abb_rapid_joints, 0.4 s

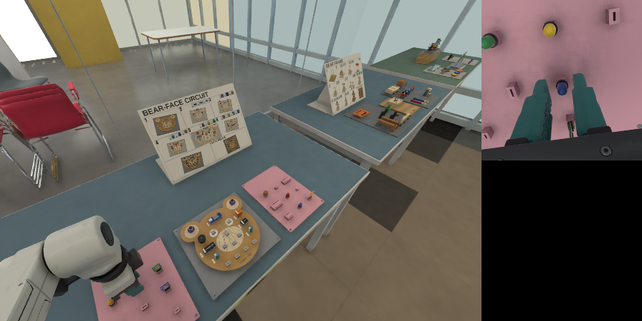R joints -70 78 106 75 -82 -72 82, 788 258 36, 0 0 -100, 100 0 0, 25. Torso joints 457. Base. Camera 507 143 584, 57 -47 -67, -63 -78 0
MoveAbsJ [-70.5,78.0,106.3,75.4,-82.1,-71.6,81.9], vmax, fine, tool0;
g_MoveTo 25.5;
Set_torso [456.8];
Set_base [0.0,0.0,0.0];

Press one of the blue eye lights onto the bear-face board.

MoveAbsJ [-70.4,77.7,106.3,75.0,-82.0,-71.5,82.1], vmax, fine, tool0;
g_MoveTo 0.5;
